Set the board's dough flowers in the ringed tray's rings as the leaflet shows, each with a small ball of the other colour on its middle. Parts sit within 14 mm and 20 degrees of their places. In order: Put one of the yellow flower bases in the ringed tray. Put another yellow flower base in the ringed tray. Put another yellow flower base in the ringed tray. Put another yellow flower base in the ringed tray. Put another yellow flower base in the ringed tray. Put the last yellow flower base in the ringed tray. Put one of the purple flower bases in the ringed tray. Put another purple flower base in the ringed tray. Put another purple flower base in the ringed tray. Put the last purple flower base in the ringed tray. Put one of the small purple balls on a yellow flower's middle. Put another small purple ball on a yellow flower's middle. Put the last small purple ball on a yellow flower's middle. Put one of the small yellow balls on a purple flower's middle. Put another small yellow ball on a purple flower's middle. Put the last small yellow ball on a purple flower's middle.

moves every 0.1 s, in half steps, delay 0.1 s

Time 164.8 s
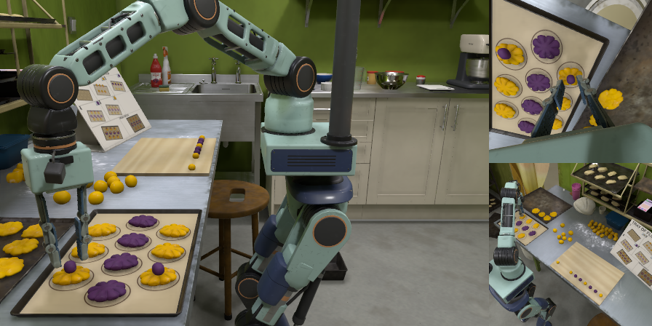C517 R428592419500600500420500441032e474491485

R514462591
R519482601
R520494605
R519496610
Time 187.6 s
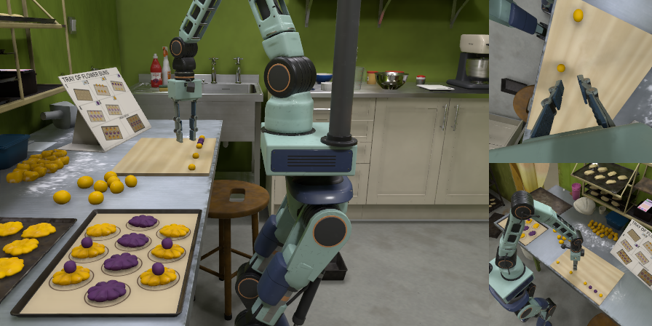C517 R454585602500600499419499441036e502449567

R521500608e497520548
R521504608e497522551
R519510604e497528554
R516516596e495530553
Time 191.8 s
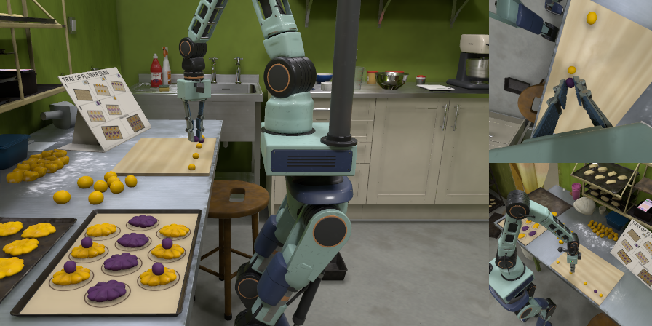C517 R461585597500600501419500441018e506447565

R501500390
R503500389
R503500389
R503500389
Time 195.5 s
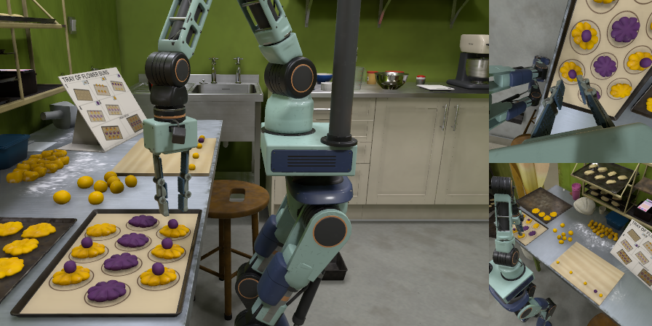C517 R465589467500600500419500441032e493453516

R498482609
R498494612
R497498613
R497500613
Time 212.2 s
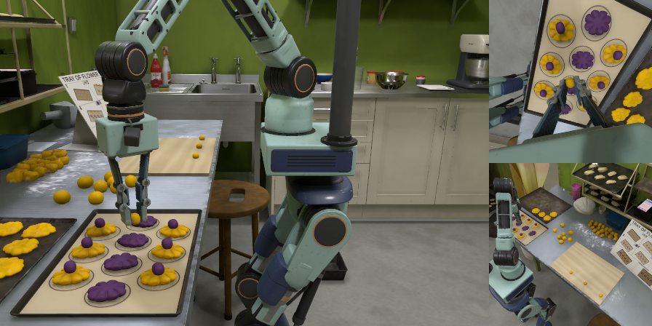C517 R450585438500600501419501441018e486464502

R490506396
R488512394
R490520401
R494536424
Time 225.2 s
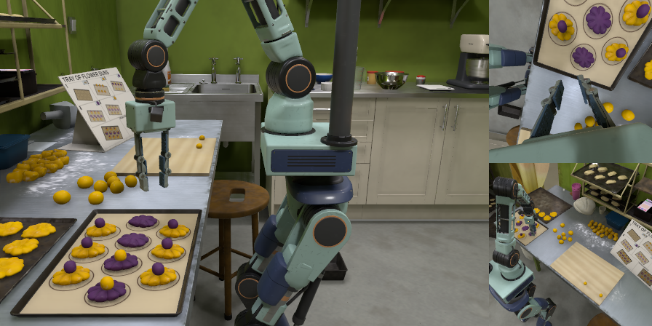C517 R450585491499600499419499441036e495450527

R508500607
R508500607
R508500607
R509500609
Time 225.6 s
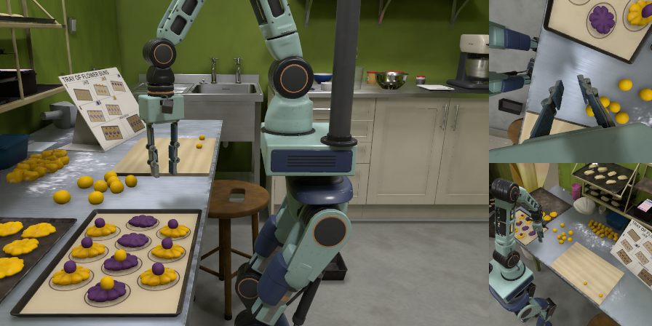C517 R452585514500600499419499441036e501446537

R509500609
R508500610
R507500612
R509500609
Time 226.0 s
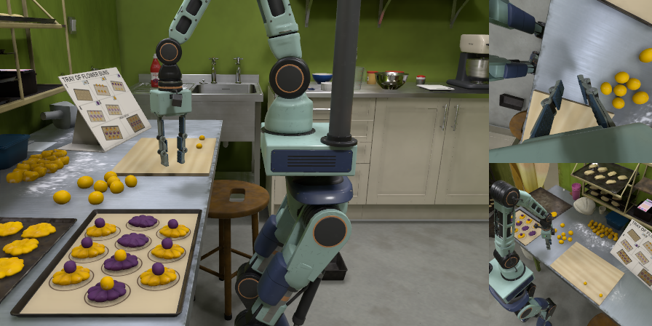C517 R454585538500600499419499441036e506444544

R509500606
R508500607
R506500609
R508500610
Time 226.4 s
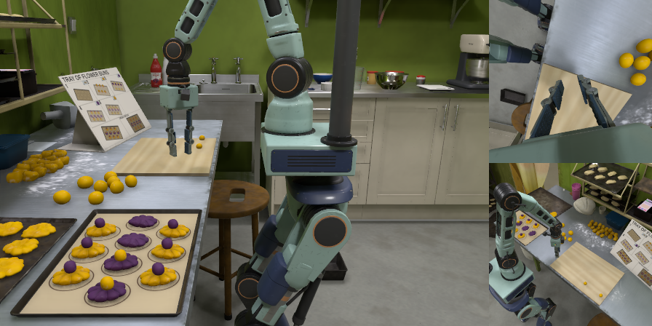C517 R455585562500600499419499441036e507444550

R509500609
R508500607
R508500607
R508500610e492512547
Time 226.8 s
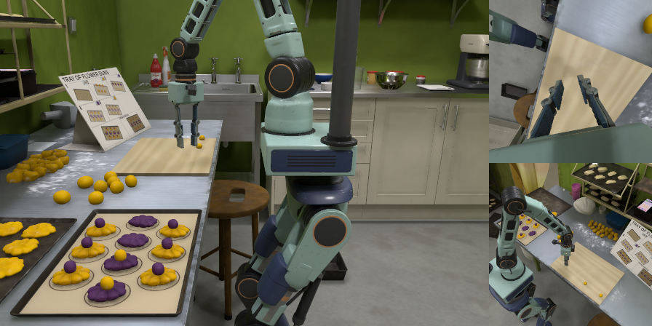C517 R457585585500600499419499441036e505446558

R508500607503500500500e492514550
R509502609e491518549
R509504609e488522549
R508508604e487526553
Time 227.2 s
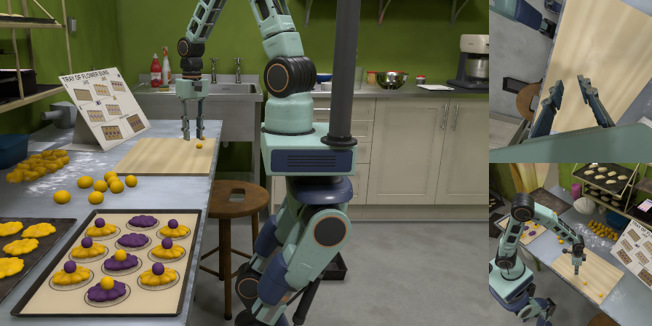C517 R459585609500600499419499441036e503449569

R507514599e486528554
R505522569e488526543
R502524540e490520529
R501514517e494510513
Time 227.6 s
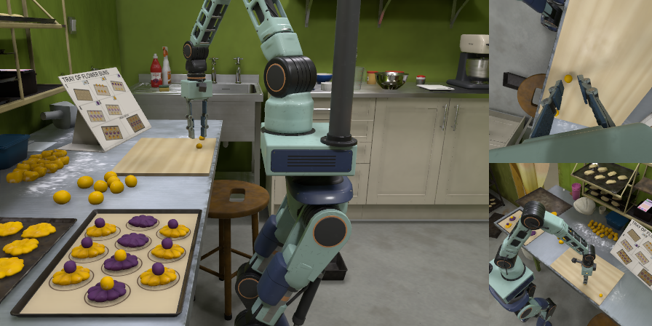C517 R460589627500600499419499441036e501455581

R499504504503500500500e497500500
hold
hold
R501516499
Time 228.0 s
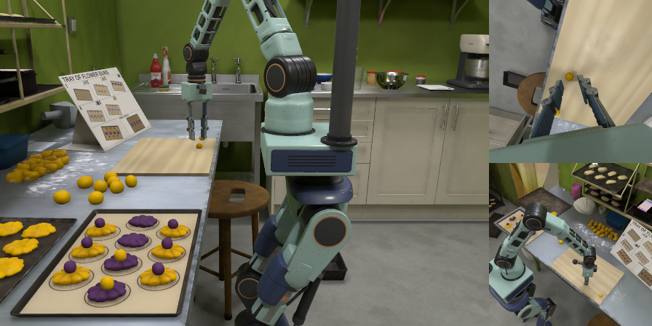C517 R460590628500600500419500441036e500456583

R501532496
R501538496
R500532500500500500482
R500520500
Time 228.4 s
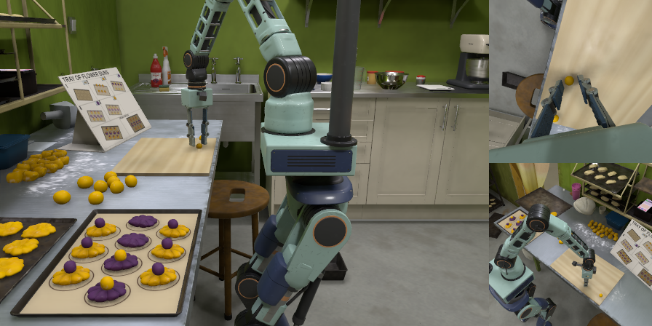C517 R460596628500600500419500441036e498458585

R500510500
hold
hold
hold
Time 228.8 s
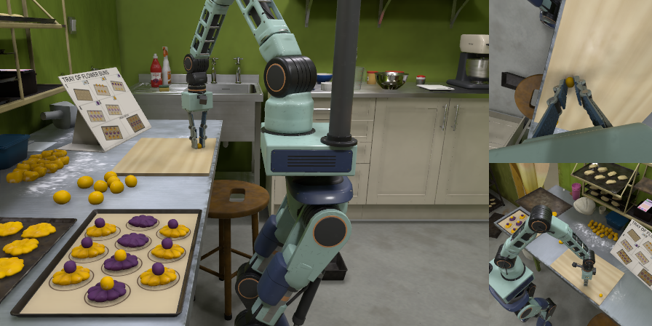C517 R460599628500600500419500441018e496460586

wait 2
R500498500
R500486500
R500472500
R500456500
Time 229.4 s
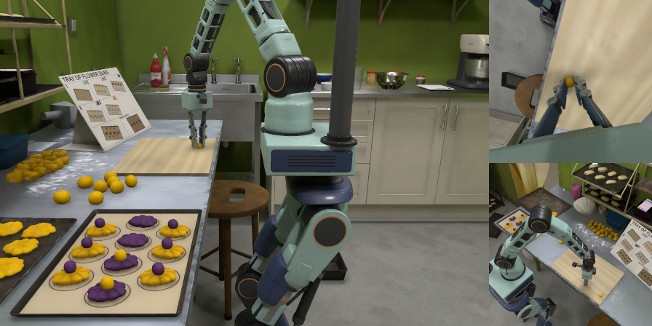C517 R460597628500600500419500441018e497459586

R500450500
R500466500
R500488500
hold
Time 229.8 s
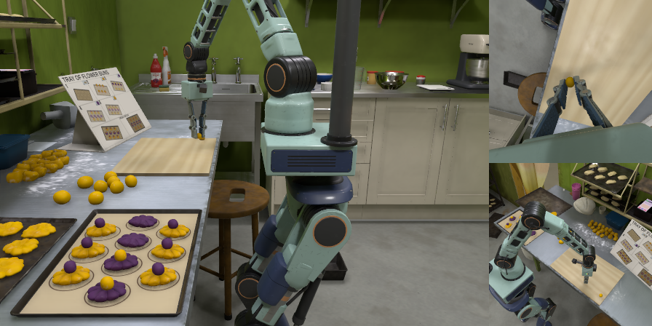C517 R460589628500600500419500441018e500455581

hold
hold
R499492483
R497484462
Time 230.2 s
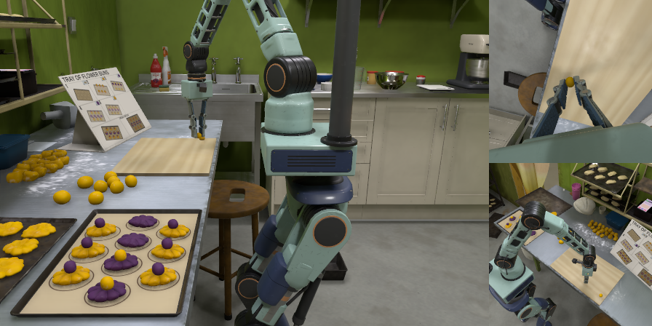C517 R460588627500600500419500441018e500455581

R494482429
R491488406
R491494394
R489496390
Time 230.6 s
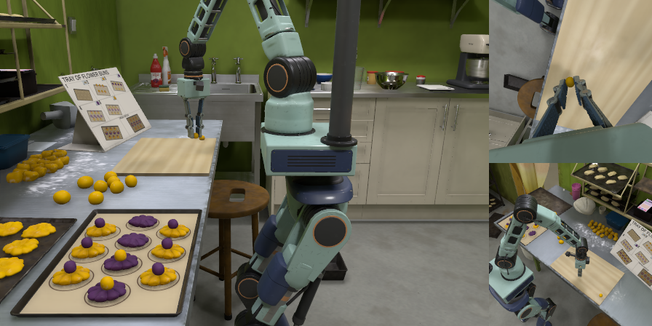C517 R459585611500600500419500441018e502451572

R489498387
R489500390
R491500391
R491500389
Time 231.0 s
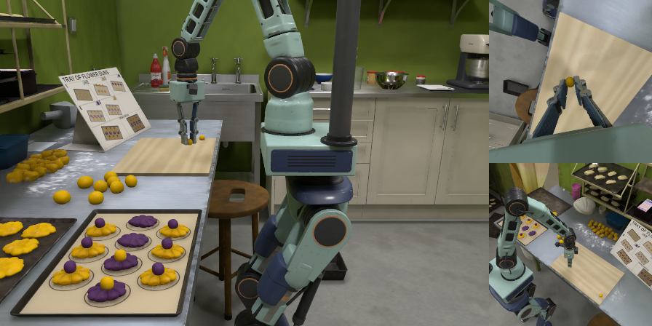C517 R457585587500600501419501441018e505446561

R489500387
R491500389
R491502391
R491500391
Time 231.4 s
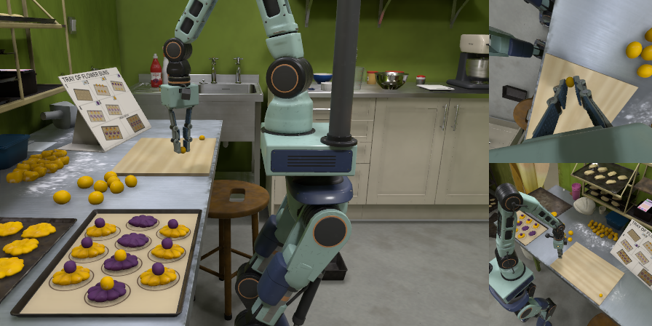C517 R455585562500600501419501441018e506444552

R489500390
R491500389
R489500390497500500500
R491500391
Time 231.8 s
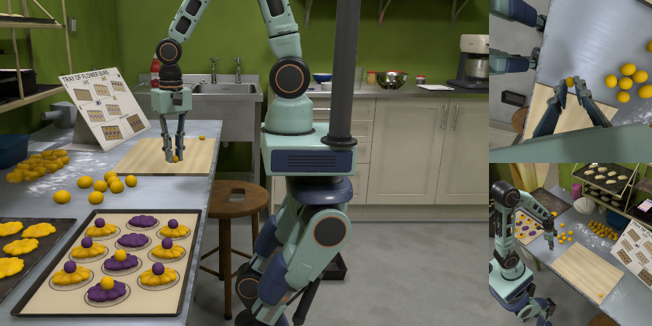C517 R453585539500600501419501441018e505444545

R489500390
R489500387e475510474
R491502391
R489500393
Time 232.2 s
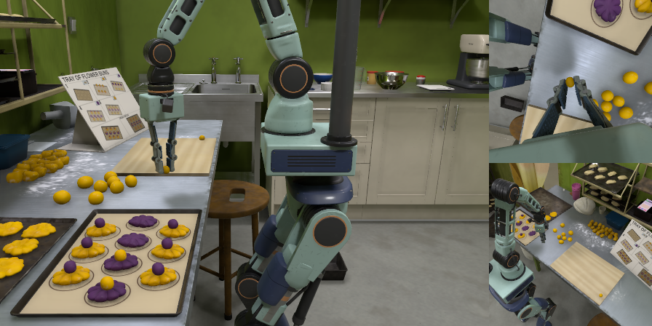C517 R451585515500600501419501441018e501446538

R491500389
R492500390
R489500390
R489500390
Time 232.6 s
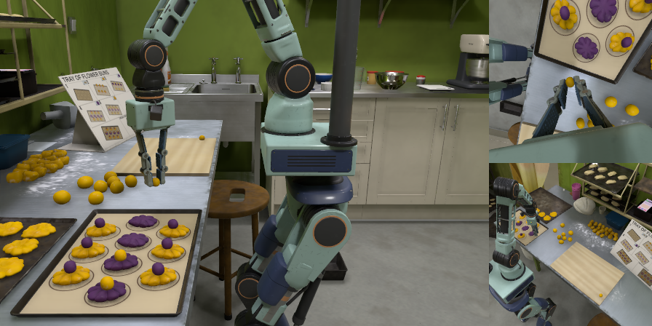C517 R449585491500600501419501441018e495449529

R491502389
R491504391
R491510391
R491520397
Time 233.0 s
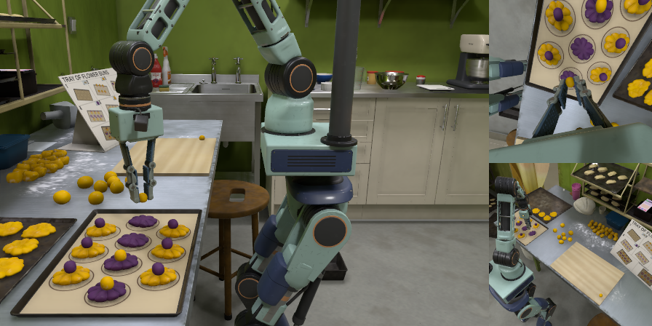C517 R447586467500600501419501441018e489455517

R494536421
R495550446e470540465
R497548473e475530477
R498532493
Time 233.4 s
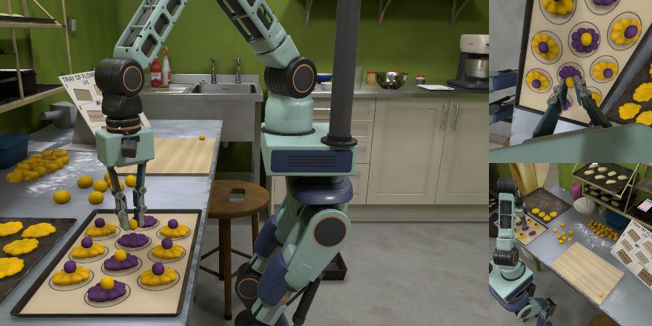C517 R446594451501600501419501441018e483465505

R500516500
R500508500499500501514
hold
hold
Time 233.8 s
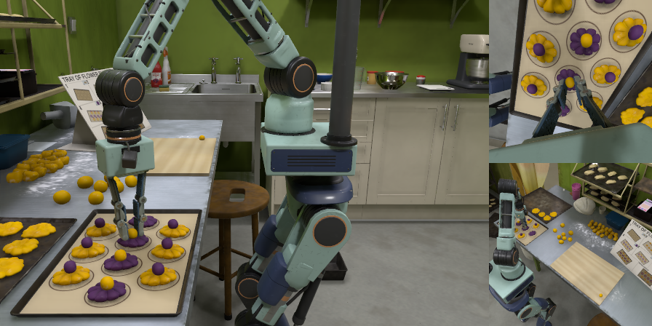C517 R446598451500600500419500441023e481467504

hold
hold
hold
R501480501
R502458507
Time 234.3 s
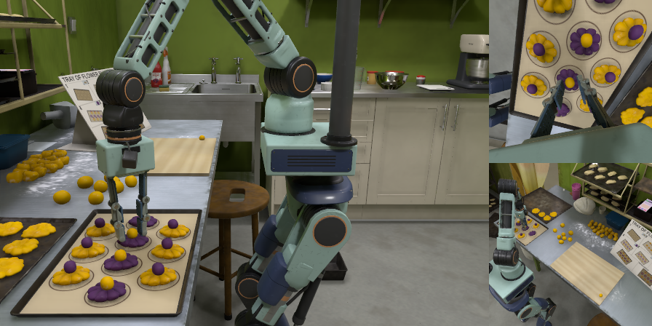C517 R446598451500600500419500441032e481467504

R502444537
R505446569499500499504
R504462596
R508482607
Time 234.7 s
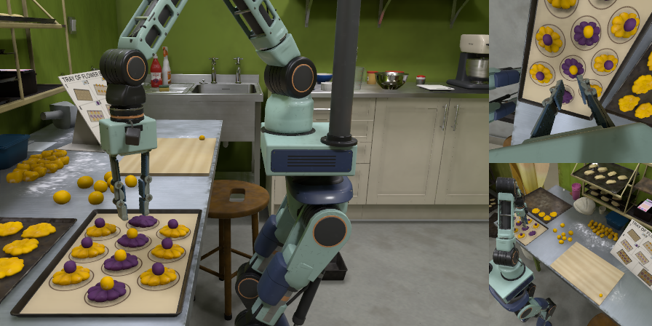C517 R446587459500600500419499441035e486459512

R507496612
R507498612503500500500
R508500616
R508500613
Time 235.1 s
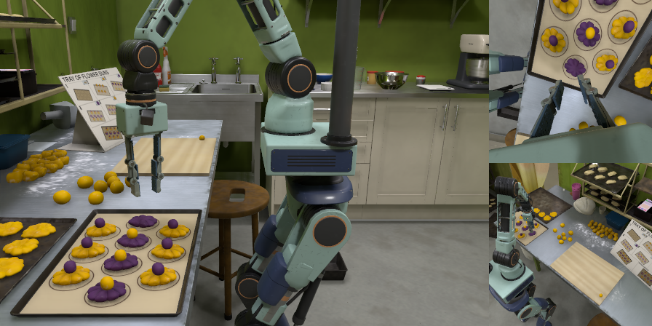C517 R448585482500600499419499441036e493451524

R508500613
R507500612
R507500612
R508500613
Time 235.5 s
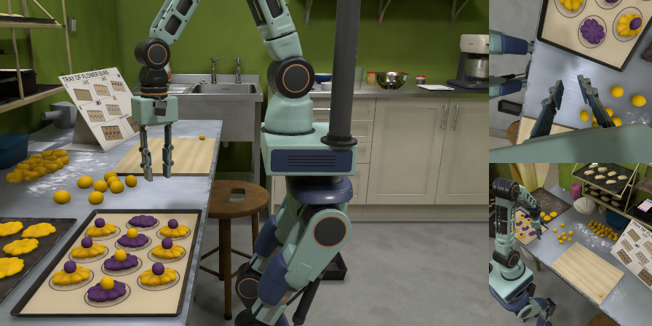C517 R449585507499600499419499441036e499447535

R507500614
R508500613
R508500610
R508500613
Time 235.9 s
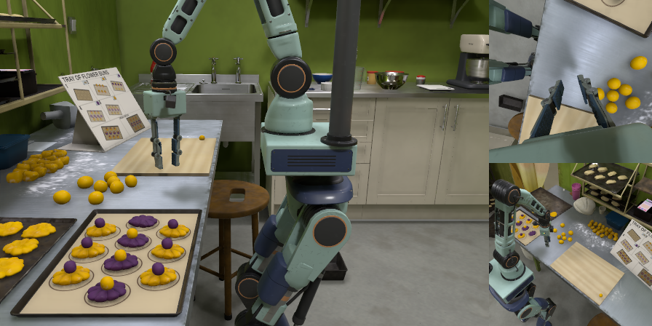C517 R451585532500600499419499441036e503445543

R507500612e506500538
R507500614
R508500616
R508500613
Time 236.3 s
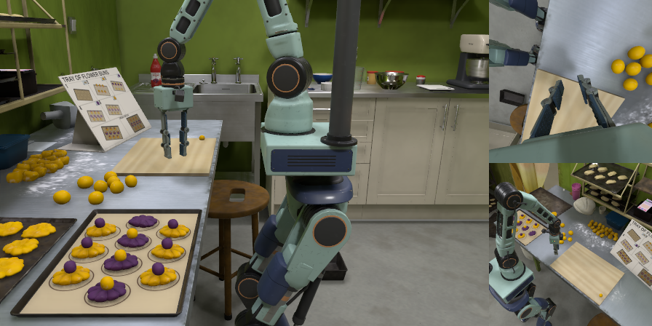C517 R452585556500600499419499441036e505444551

R508500613
R508500613
R508500613
R507500612
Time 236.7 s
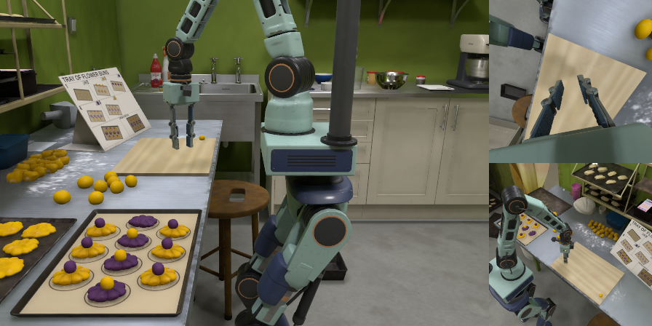C517 R454585581500600499419499441036e504446559

R508500613
R508500613
R508500613
R508500613
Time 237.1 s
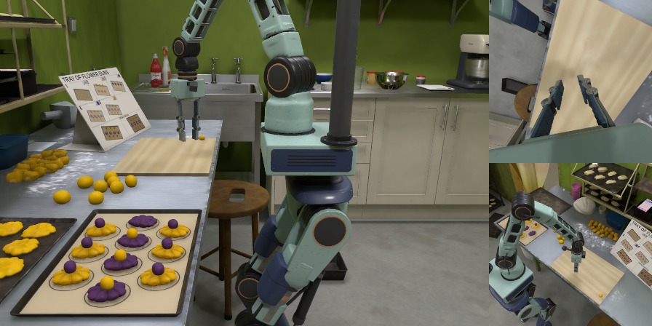C517 R456585606500600499419499441036e502450569

R508500613e494528557
R508500610e497530557
R508502610503500500500e494534557
R508504613e493538558
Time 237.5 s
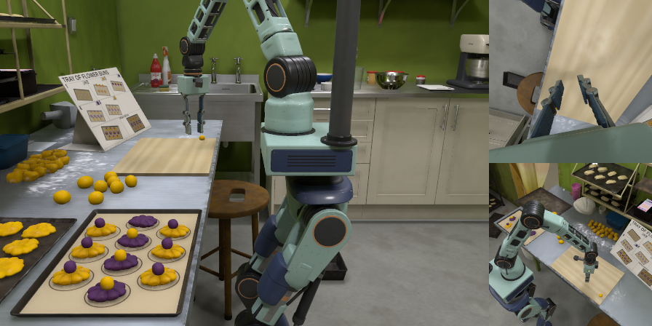C517 R457585630500600499419499441036e500456582

R508510610e494542560
R508514602
R505522575
R502524545
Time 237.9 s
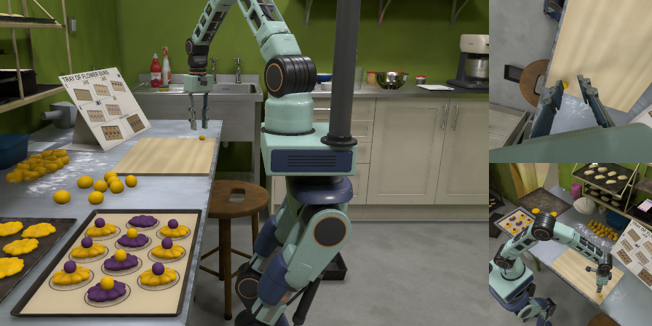C517 R459587654500600499419500441036e499465595

R499516518
hold
R501500499
hold
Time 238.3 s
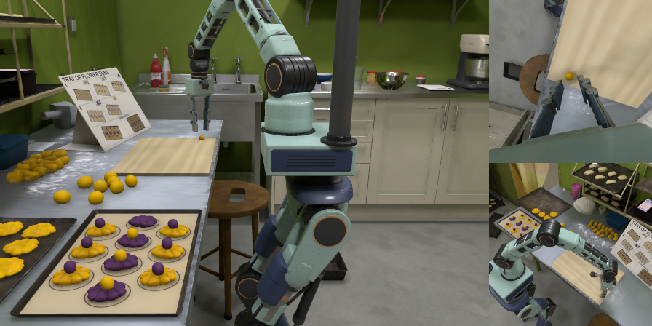C517 R459590660500600500419500441036e498469600

R500502500
R501516499
R504532496
R504538496
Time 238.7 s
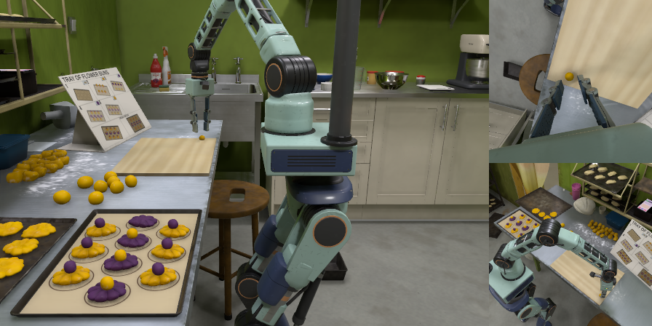C517 R459591660500600500419500441036e498470600

R501532499500500500481
R499520499
hold
R500502500
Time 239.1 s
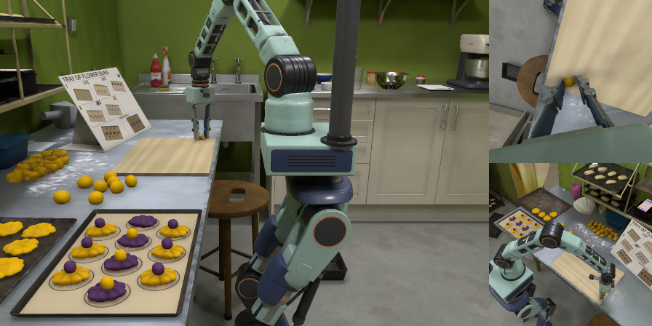C517 R460598659500600500419500441025e497472602

hold
hold
hold
hold
R500498500
